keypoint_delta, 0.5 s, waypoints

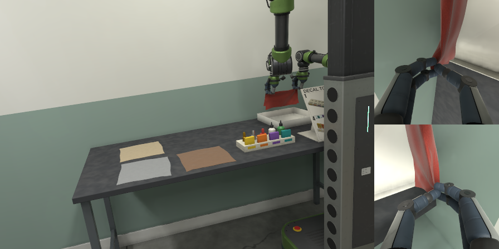R 720 325 1941, -15 76 63, -17 -64 75, 0, tips 0 0 140, 12 3 143, -12 6 145. L 518 325 1894, -14 77 63, 17 64 -75, 0, tips 0 4 141, 12 -8 145, -12 -1 142. Base. Camera 1331, -3 25 97, 99 12 0

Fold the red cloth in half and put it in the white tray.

R500500499t500513492i500489494m500485492 L499500500500499501500499501t500484491i500516493m500509495 B500500500
